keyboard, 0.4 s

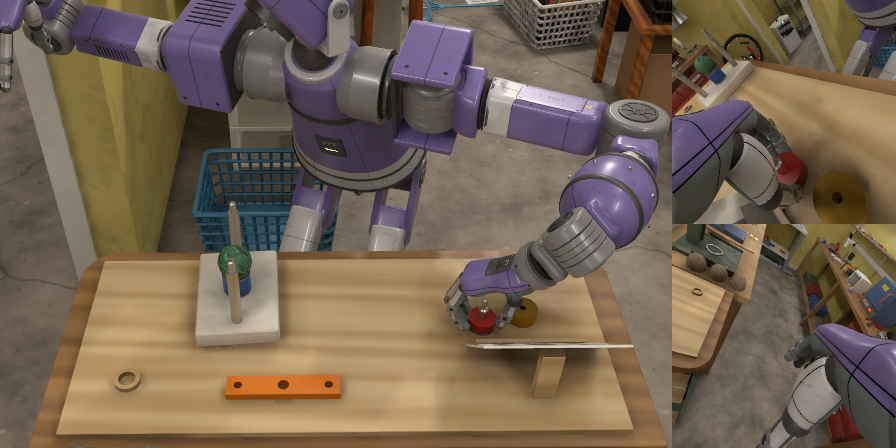R -480 673 1148, 0 100 0, -33 0 -94, 96, tips 15 -12 123, 21 106 124, 4 106 125, -13 107 122. L 216 916 847, 0 100 0, 92 0 -39, 34, tips 15 -23 124, 21 -73 125, 4 -72 125, -12 -66 122. Base. Camera 1827, 0 66 75, 100 0 0

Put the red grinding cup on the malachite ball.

L> a14 r21 w2 q1 x15
